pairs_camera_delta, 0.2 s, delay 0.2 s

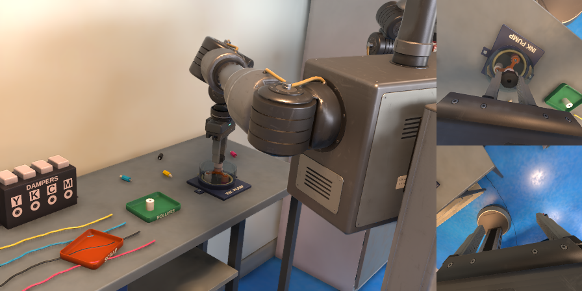R 443 -85 1494, -8 92 38, 86 -13 49, 110. L 2 33 1524, -8 92 38, -41 32 -85, 32. Base. Camera 700, 8 -92 -38

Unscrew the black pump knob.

R: position x=+0 y=-1 z=+0 | L: position x=+0 y=+0 z=+0 rotation rx=+4.1 ry=-50.1 rz=-20.6 grip=-6
